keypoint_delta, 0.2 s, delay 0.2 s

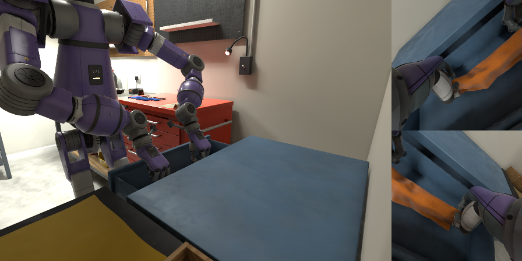R -118 375 625, -4 100 3, 78 5 -63, 0, tips 18 42 106, 19 57 108, 6 45 63, -11 43 56. L 15 375 781, -3 100 3, -68 -5 73, 0, tips 18 -41 106, 19 -57 107, 7 -45 63, -10 -43 56. Base. Camera 1156, 0 28 96, 100 -1 0

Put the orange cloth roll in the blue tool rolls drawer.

R491523506480495518479499518t503518487i503483489m500500501r500499501 L491522507483495518483499519t503483488i503516490m500500500 B500500500
